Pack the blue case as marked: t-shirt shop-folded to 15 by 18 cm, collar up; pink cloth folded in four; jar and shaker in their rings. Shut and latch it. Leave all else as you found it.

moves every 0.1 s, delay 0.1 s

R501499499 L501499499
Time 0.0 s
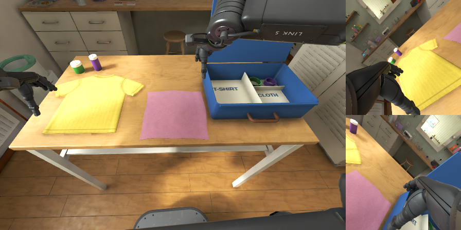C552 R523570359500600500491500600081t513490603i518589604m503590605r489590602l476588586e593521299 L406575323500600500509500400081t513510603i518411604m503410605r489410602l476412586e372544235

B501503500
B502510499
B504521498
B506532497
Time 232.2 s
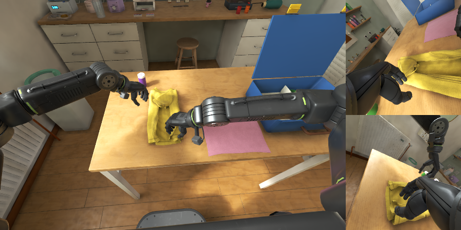C552 R502616320490599497414493550025t512520604i518558605m503558605r489559602l477560591e599558301 L465613358505600495436500423025t512479604i518442605m503441605r489441602l476440592e398561288

R502500499500504501500t500499500m500501500l500501500 L502499487501497499500t501502500i500499500m500499500r500499500l501499500
R503500499500506501500 L503499482501495498500
R504500499500507502500t500498500i500501500m500501500r500501500l500502500 L504500478501494498500i500499500m500499500r500499500l500499500
R504501500500508502500 L505500475501494498500
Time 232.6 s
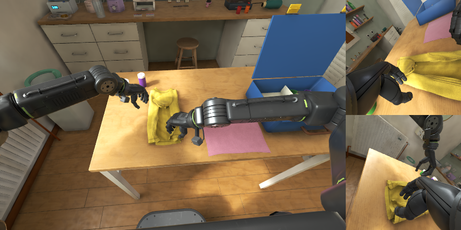C552 R503616320489599498416492554027t512519604i518559605m503559605r489560602l477561591e600559300 L466613354507600497439501421028t513481604i518441605m503440605r489440602l477439592e395561286

R504501500500509502500i500502500m500502500r500502500 L506500474500493498500t500501500i500499500m500499500r500499500l500499500
R504501500500509501500m500501500 L506500474500493498500
R504502500500510501500t501499500m500501500l500501500 L506500475500493498500t500501500i500499500m500499500r500499500l500498500
R504502500500510502500m500501500 L506501475501493498500
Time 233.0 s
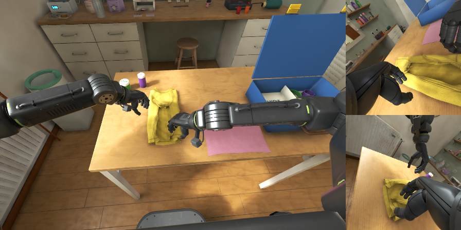C552 R504617321487599498423491563030t512518604i518561605m503561605r489562602l477563591e601561299 L468613346509600498446503416030t513482604i518440605m503439605r489439602l477438592e392562282

R504503500500510502500t500498500i500501500r500501500l500502500 L506501476501493498500t500501500i500499500m500499500r500499500
R504503500500509502500m500501500 L507501476501493498500i500499500e496504494
R503503500499509502500i500501500m500501500r500501500 L507501477500492498500t500502500i500499500m500499500r500499500l500499500e496503495
R503503501499509502500m500501500 L507501478500492498500i500499500
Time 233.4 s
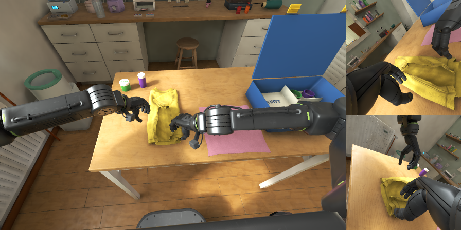C552 R505618321485599500430489571033t512516604i518562605m503562605r489563602l477565591e602564298 L471613338511599500453506412032t513483604i518438605m503438605r489438602l477436592e390564279

R502504500500509502500t500499500i500502500m500502500r500502500l500501500 L507501478500493498500
R502505500500509502500m500501500e499505499 L507503478501493498500
R502505500500509501500t500498500m500501500l500502500e498506500 L508505477501494498500
R502505500500509501500e498506500 L509508477502494498500
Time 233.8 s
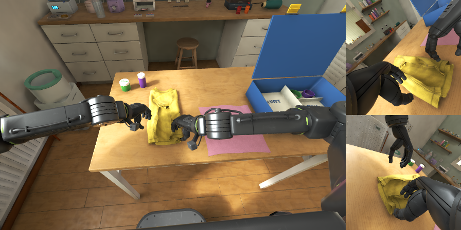C552 R506619322482598501439488578036t512516604i518564605m503564605r489564602l477566591e603567297 L473614331514599502462507408034t513484604i518438605m503438605r489438602l477435592e389566278

R501505500500509501500i500501500m500501500r501501500 L509512476502494498500
R501506500500509502500m500501500 L510515478502494497500
R501506500500509502500r500501500 L509517480501494497500
R501508500500508501500 L507519484501494498500
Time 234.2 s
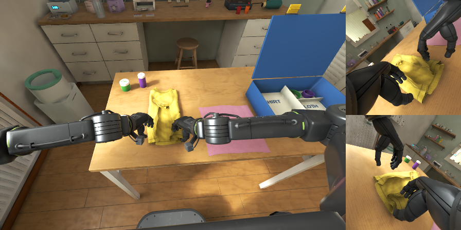C552 R506621322481598502447488584038t512514604i518565605m503565605r490565602l477567591e602569297 L476618324516599505469510406034t513484604i518438605m503438605r489438602l477435592e389571276

R500511500500507501500 L506520488501495498500
R500515501500506500500 L503520493
R500517501500505500500 L501520496501498499500
R500517501500504500500 L500518498
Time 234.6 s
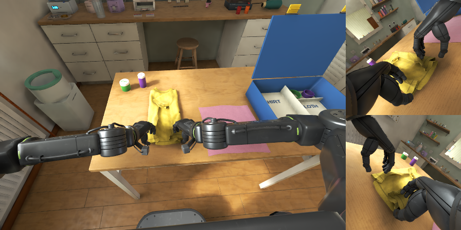C552 R506625323480598504455488588038t512514604i518565605m503565605r489566602l477567591e601573296 L478625320518598507474512404034t513484604i518438605m503438605r489438602l477435592e391577275

R500515500500503500500 L500516498
R500511499 L500512499
R500507499 L500509499
R500504499500501500500
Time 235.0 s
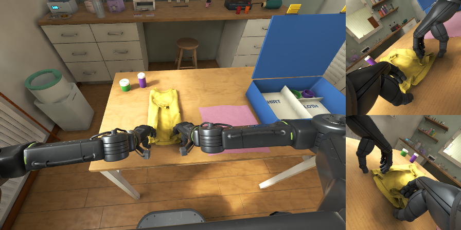C552 R506630323481598504457488590038t512514604i518565605m503565605r489566602l477567591e600577296 L478630320518598508474512404034t513484604i518438605m503438605r489438602l477435592e391580273

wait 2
Rt500499501
hold
Rt501498501 Lt500500501
Lm500499500
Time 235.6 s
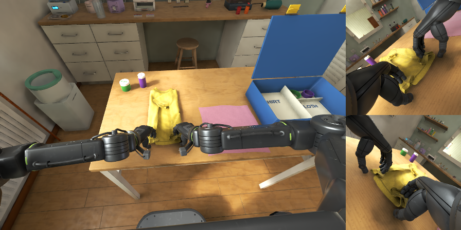C551 R506631323481598504458488590038t512515605i518565605m503565605r489566602l477567591e599577296 L478631320518598507474512404033t513484604i518438605m503438605r489438602l477435592e391581274

hold
Rm501501500
Rt501500500i500498500m500498500r500498500l499498500 Lt500499500i500501500m500502500r500501500
R499501500t501505499m500499500r500494500l499494500 L501502500t500495499i500502500m500501500r500505500l500506500
R499501501t501511498i499495499m500497499 L501502501t501489498i500505499m500503499
Rt501518496i499492499m500496499r500495500l500496500 Lt501483496i500508499m500504499r500504500
R499500501t501516496i500491498m500495499r500497500l500498500 L501501501t501484496i500508499m500505499r500502500
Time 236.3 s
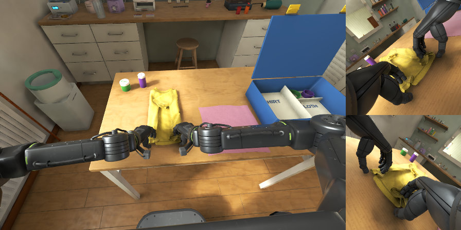C551 R506631323481598504458488590032t513519604i518563605m503564605r489561602l476562591e599577296 L478631321518598507474512404028t513480604i518439605m503438605r489441602l477440592e392581274

R499500501t501512497i500492499m500494500r500497500l500497500 L501500500t501487496i499508498m500505499r500503500l500502500
Rt501507498i500494499m500494500r500496500l500496500 L500500500t501490497i499508498m500505499r500503500l500503500
R499500501t500505499i500495500r500496500l500496500 L500500500i500507498m500504500r500504500l500504500
Rt500506498i500495499m500495499r500496500l500496500 L500500501t500495499i500506499m500503500l500504500
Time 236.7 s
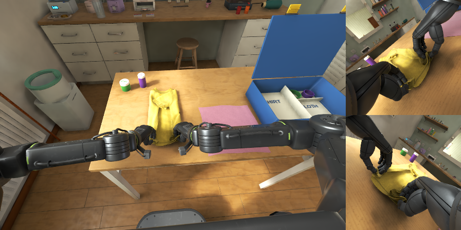C552 R506631324481598504458488590007t514535600i517553604m503557604r489557602l477558591e599577296 L478631321518598508474512404004t514462600i517447604m503445603r489445602l476443592e392581274

R499500501t500506498i500494499m500495499r500497500l500496500 Lt500495499i500507499m500503500r500503500l500504500
Rt500506498m500495499r500497500l500496500 L501500501m500503500r500503500
R500500501t500506498i500494498r500497500 Lt501493498i500508498m500503500r500503500l500503500
R500500501t500507498i500494498m500496500r500497500l500498500 L501500501t501493497m500503500r500503500
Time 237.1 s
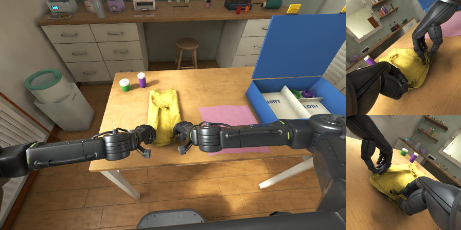C552 R505631324481598504458488590001t514538600i518550604m503553604r489552602l477553591e599577296 L478631321518598508474512404000t514461600i518449604m503449604r489449602l476448592e392581274

R499500501t500508497i499493498l500498500 Lt501492496i499509497m500503499r500503500l501503500
R499500501i499492498m500496499r500498500l500498500 L500501501m500503499
Rt500508497r500498500l500498500 L500501501t501491496
Rt500509496i500491497m500496499l500498500
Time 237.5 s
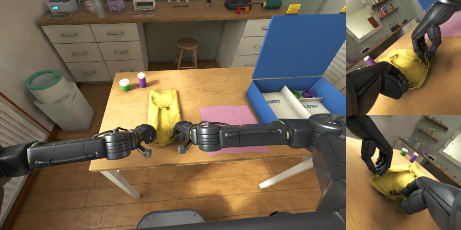C552 R505631325481598504458488590000t514538601i517551604m503551604r489549602l477551591e598577297 L478631322518598508474512404000t514461601i517449604m503451603r489452602l477451592e392581274

Rr500498500 Lr500501500
Ri500491497 Li500510497m501502500
Rt500510496l500499500 Ll500501500
hold
Ri500490497m501496499 Lt501490496m500502499r500501500
Rr500499500l500499500
Rt500511496 L500500499i499510497
R500500498t500511495i499490496 L500500498m500502499l500501500
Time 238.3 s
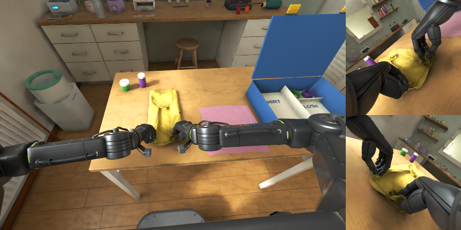C552 R505631325481598504458488590000t515538601i518550605m504550604r489547602l477548591e598577297 L478631322518598508474512404000t514461601i518450605m504452604r489454602l477452592e392581274

R500499496m500495499r500499500l500499500 L500499497m500503499e500497502
R501497494t500512495i499489496 L501497495t501489495i500511496r500501500
R501496493r500499500 L501496493
R501495492e500496501 L501495491
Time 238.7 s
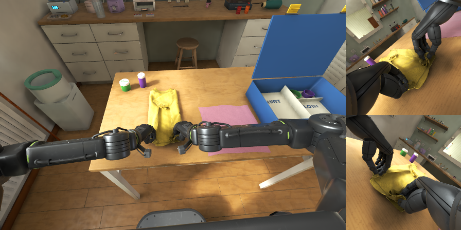C552 R505630324481598504458488590000t515538602i518551605m504550605r489546602l477547591e598577296 L479630321518598508474512404000t514461601i518450605m504453604r489455602l477453592e392580274

R500495490i499488496m500494498r500499500l500499500 L501495491
R500496490r500499500 L501496491l500501500
R501497490t500513494r500499500 L501497490
R501498490i499487495r500499500l500499500 L501498490
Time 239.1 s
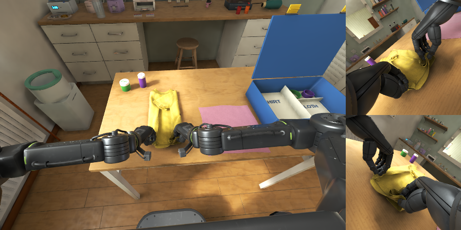C552 R505629321481598504458488590000t515538602i518550606m504549605r489545602l477546591e599577296 L479629318518598508475512404000t513461601i518450605m504453604r489455602l477454592e392580274

R501498489 L501498490
R501498489 L501498490
R501498489 L501498490
R501498490 L501499490
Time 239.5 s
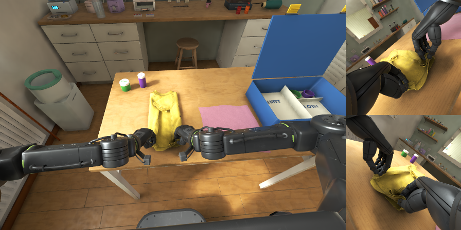C552 R506628318481598504458488590000t514538602i517550606m504549605r489544603l477545591e599577295 L479628315518598508475512404000t513461601i518450605m504453604r489455602l477454592e391581273

R501499491 L501499490m500503499
R500499492 L500499492
R500500494
L500500497
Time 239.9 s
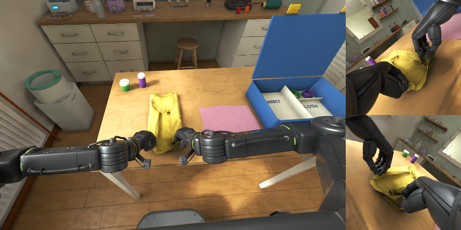C552 R506628315481598504458488590000t514538602i517550606m504549605r489544602l477545591e600578295 L479628313518598508475512404000t513461601i518450605m504453604r489455602l477454592e391581272

Lt501489495i499511496r500501500
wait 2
R500499499 L500499499
R500496499 L500496499
R500492500 L500492499
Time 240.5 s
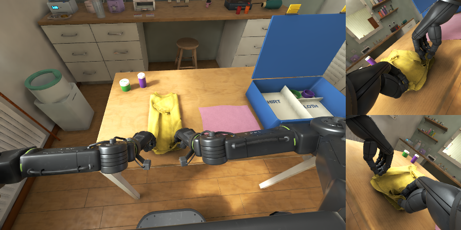C552 R506628315481598504458488590000t514538602i517550606m504549605r489544602l477545591e600578295 L479628312518598508474512404000t513461601i519451605m504453604r489456602l477454592e391581272

R500488501 L500488500
R500486501 L500486501
R500485502 L500485503
R500484503 L500484504499500501500
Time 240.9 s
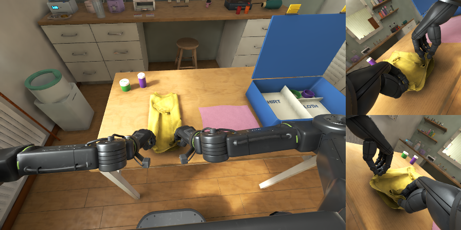C552 R506624315481598504458488590000t514538602i517550606m504549605r489544602l477545591e600577295 L479624313518598508474512404000t513461601i519451605m503453604r489456602l477454592e391580273

R500483506499500499500 L500483505
R500482507e499485507 L500482507e500486509
R499482509 L499482509499500500500
R499482511499500499500 L499482511498500500500
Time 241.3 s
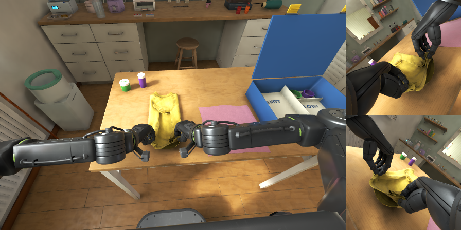C552 R506619317481598503458489590000t514538602i517550606m504549605r489544602l477545591e600573297 L479619315517598507474511404000t513461601i519451605m503453604r489456602l477454592e391577275

R499481514498500499500 L499481514
R499481516498500499500 L499481516498500501500
R498481518498500499500 L499481518498500501500
R498482520497500499500 L499482520497500501500
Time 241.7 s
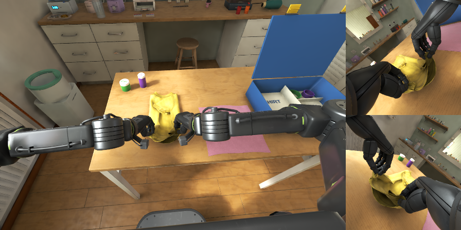C552 R505613322482598501458491590000t514538602i517550606m504549605r489544602l477545591e599568299 L479613320517598504474509404000t513461601i519451605m503453604r489456602l477454592e391572277

R498482523497500499500 L499483523497500501500
R498483525497500499500 L499483525497500501500
R498484527497500498500e492485509 L499484527497500501500
R498486529497500498500e492485509 L499486529496500501500
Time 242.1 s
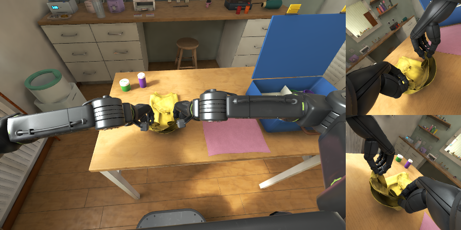C552 R505607330484599497458495591000t514538602i517550606m504549605r489544602l477545591e598564301 L478607327516599500474504403000t513461601i519451605m503453604r489456602l477454592e392568281

R498488531496500498500e489486510 L498488531496500502500
R498490530496500498500 L498489530496500502500
R498492522 L498492521
L499495511499500500500
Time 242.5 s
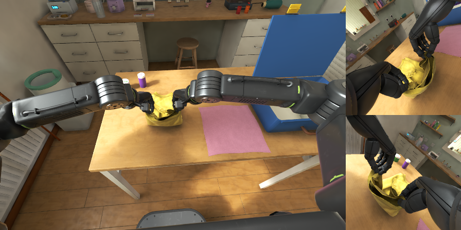C552 R504603340487599493458501591000t514538602i517550606m504549605r489544602l477545591e595559304 L477603338514599495474499403000t513461601i519451605m503453604r489456602l477454592e395564285

hold
hold
hold
hold
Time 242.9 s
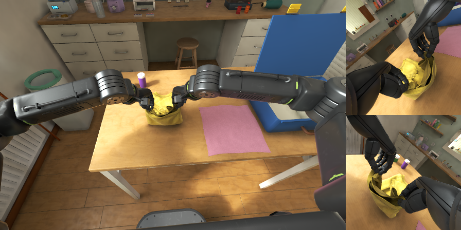C552 R504603342487599492458501591000t514538602i517550606m504549605r489544602l477545591e593558305 L477603339514599495474498403000t513461601i519451605m503453604r489456602l477454592e396563286

hold
L500500499
L500501499
hold
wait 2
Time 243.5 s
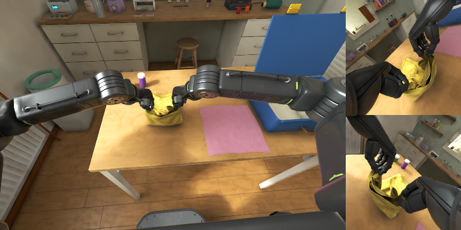C552 R504603342487599492458501591000t514538602i517550606m504549605r489544602l477545591e593558305 L477603339514599495474499403000t513461601i519451605m503453604r489456602l477454592e396564286

hold
R499498511499500499500 L499498511499500501500
R499497523497500498500 L498497523497500501500e510493510
R498497532496500498500 L498497533496500501500
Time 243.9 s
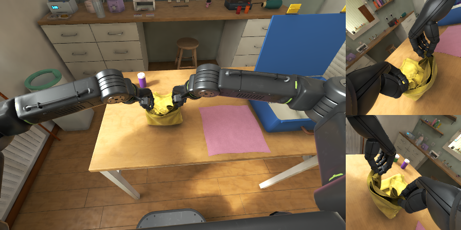C552 R504602344487599492458502591000t514538602i517550606m504549605r489544602l477545591e593558306 L477603341513599494474498403000t513461601i519451605m503453604r489456602l477454592e397564287

R497499535496500498500 L498498535495500501500
R497500535496500498500 L498500535496500502500t502489495
R498502534496500498500 L497501534496500502500
R498504533497500498500 L497504533497500502500
